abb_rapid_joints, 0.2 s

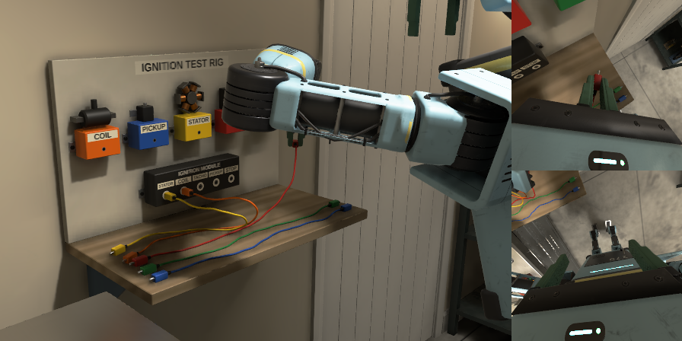R joints 150 6 -73 84 -48 111 -88, 298 20 1354, 0 0 -100, 0 -100 0, 110. L joints 123 53 -97 112 85 -60 28, 539 182 1098, 46 -33 -82, -57 -82 1, 12. Torso joints 467. Camera -470 1021 1383, 78 -56 -26, -58 -81 0
T_ROB_R: MoveAbsJ [149.7,6.2,-72.6,83.9,-48.5,111.2,-87.6], vmax, fine, tool0;
T_ROB_R: g_MoveTo 110.0;
T_ROB_L: MoveAbsJ [122.8,53.0,-96.6,112.5,84.5,-59.5,28.3], vmax, fine, tool0;
T_ROB_L: g_MoveTo 12.4;
Set_torso [467.0];

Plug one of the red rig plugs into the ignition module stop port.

T_ROB_R: MoveAbsJ [149.6,6.3,-72.6,83.9,-48.5,111.2,-87.7], vmax, fine, tool0;
T_ROB_L: MoveAbsJ [123.3,55.3,-97.4,112.8,80.4,-62.0,37.1], vmax, fine, tool0;
T_ROB_L: g_MoveTo 0.4;
